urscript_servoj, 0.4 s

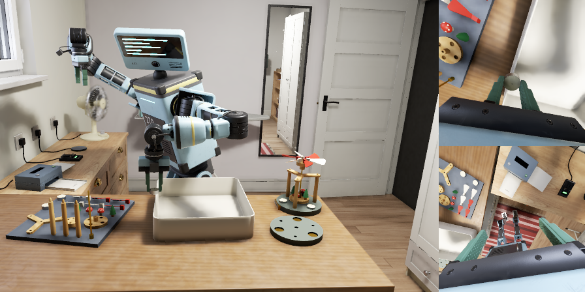R joints 138 28 -77 89 -61 115 -109, 412 -132 490, 0 0 -100, 0 -100 0, 110. L joints 119 95 -107 120 86 -85 91, 332 481 150, 1 0 -100, -91 42 -1, 33. Torso joints 474. Base. Camera 864 1630 666, -56 -78 -27, -82 58 3
servoj([2.4025, 0.4852, -1.3474, 1.5606, -1.0604, 2.0087, -1.8975]) # right
rq_move(0) # right
servoj([2.0718, 1.6542, -1.8689, 2.0965, 1.4997, -1.4810, 1.5840]) # left
rq_move(179) # left
set_torso([0.474])
set_base([0.000, 0.000, 0.0000])

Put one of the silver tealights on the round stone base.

servoj([2.4138, 0.4838, -1.3433, 1.5576, -1.0574, 2.0146, -1.8955]) # right
servoj([2.1268, 1.9910, -1.8271, 2.1081, 1.4652, -1.5871, 1.2658]) # left
rq_move(184) # left
set_torso([0.471])
set_base([0.000, 0.000, 0.0002])
